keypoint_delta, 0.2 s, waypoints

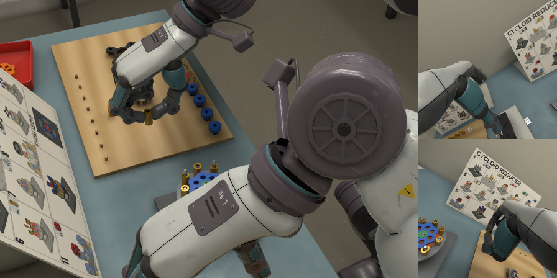R -98 609 642, -9 100 -4, -94 -10 -32, 0, tips 24 43 132, 28 70 135, 9 56 79. L -11 492 268, 0 100 0, 93 0 37, 119, tips 22 14 152, 30 -130 154, 6 -130 154. Camera 1538, 1 72 70, 100 -1 0

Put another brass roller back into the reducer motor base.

R529492457501500506499500518t501505498i501496498m500500500 L500500499500499501499499501
